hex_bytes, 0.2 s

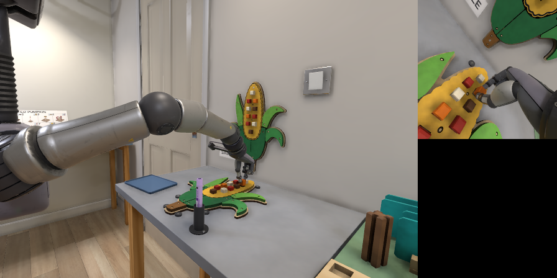R 130 245 748, 0 100 0, 75 0 67, 5, tips 14 27 104, 14 51 105, 6 38 53, -9 36 47. Base. Camera 286, 0 13 99, 100 -2 0

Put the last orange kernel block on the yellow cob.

806803847800800800FFF800800800800800800800800800800800800800800800
